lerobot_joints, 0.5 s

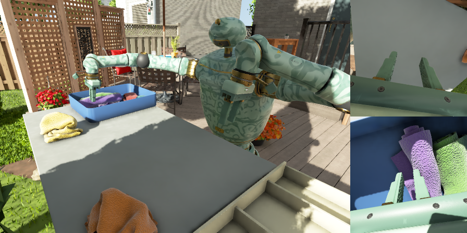R joints 123 52 -111 46 -111 99 -40, 647 -555 862, 10 -8 -99, 3 -100 8, 20. L joints 125 65 -78 120 147 -120 14, 482 269 977, 17 -13 -98, 98 10 16, 45. Torso joints 151. Base. Camera 975 620 1232, -58 -72 -39, -78 62 1
{"right_j1.pos": 122.6, "right_j2.pos": 52.0, "right_j3.pos": -111.3, "right_j4.pos": 45.8, "right_j5.pos": -110.7, "right_j6.pos": 98.9, "right_j7.pos": -40.1, "right_grip.pos": 18, "left_j1.pos": 124.6, "left_j2.pos": 65.0, "left_j3.pos": -77.8, "left_j4.pos": 119.7, "left_j5.pos": 146.6, "left_j6.pos": -120.5, "left_j7.pos": 14.2, "left_grip.pos": 41, "t1.pos": 150.8, "forward.pos": 0.0, "left.pos": 0.0, "turn_left.pos": 0.0}

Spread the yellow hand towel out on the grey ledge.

{"right_j1.pos": 129.9, "right_j2.pos": 51.2, "right_j3.pos": -112.1, "right_j4.pos": 47.0, "right_j5.pos": -112.3, "right_j6.pos": 106.7, "right_j7.pos": -38.9, "right_grip.pos": 36, "left_j1.pos": 124.5, "left_j2.pos": 65.0, "left_j3.pos": -77.8, "left_j4.pos": 119.6, "left_j5.pos": 146.5, "left_j6.pos": -120.5, "left_j7.pos": 14.2, "left_grip.pos": 41, "t1.pos": 150.8, "forward.pos": 0.0, "left.pos": -0.1, "turn_left.pos": 0.0}
